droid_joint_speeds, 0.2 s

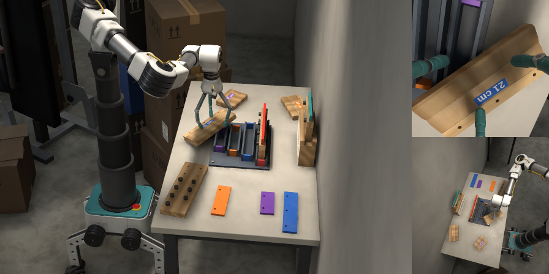R joints 72 43 -101 123 64 -78 -79, 447 -108 86, 3 0 -100, -96 28 -2, 90, tips 0 -52 199, 44 26 199, -45 26 199. Torso joints 521. Base. Camera 669 -2068 1381, -10 82 -57, 99 13 0

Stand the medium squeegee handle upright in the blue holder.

[-0.32, 0.05, -0.04, 0.47, -1.00, -0.13, 1.42, 0.32, 0.000, -0.052, 0.000, 0.050, 0.024, 0.000, -0.050, 0.024, 0.000, 0.000, 0.000, 0.000, 0.00]
